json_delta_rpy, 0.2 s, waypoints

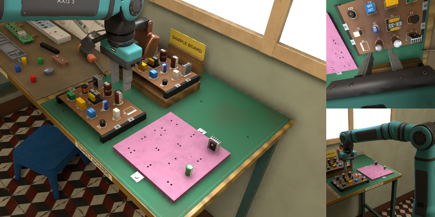R 637 152 73, -1 0 -100, -3 100 1, 39. Camera 219 -410 561, 56 53 -63, 73 -68 7

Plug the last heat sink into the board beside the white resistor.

{"arm": {"position": {"x": 15.7, "y": -66.4, "z": -0.2}, "rotation": {"roll": -0.3, "pitch": 0.0, "yaw": 0.0}}}
